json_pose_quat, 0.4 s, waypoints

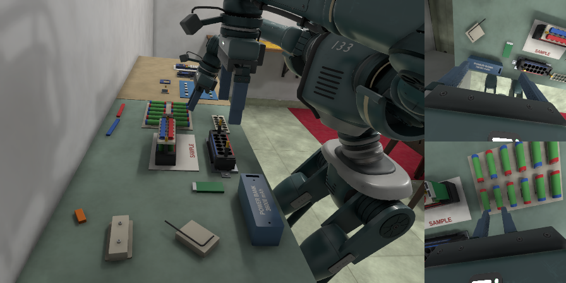R 412 -251 73, 33 0 -94, -1 -100 0, 27. L 378 175 239, 0 0 -100, 0 -100 0, 110. Base. Camera 488 665 417, -16 -87 -46, -99 12 11
{"right": {"position": [0.412, -0.251, 0.073], "rotation": [0.001, 0.985, -0.004, 0.170], "gripper": 0.027}, "left": {"position": [0.378, 0.175, 0.239], "rotation": [0.000, 1.000, 0.000, 0.000], "gripper": 0.110}, "base": [0.000, 0.000, 0.000]}

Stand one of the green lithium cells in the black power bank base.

{"right": {"position": [0.415, -0.262, 0.050], "rotation": [0.003, 0.982, -0.003, 0.190]}}
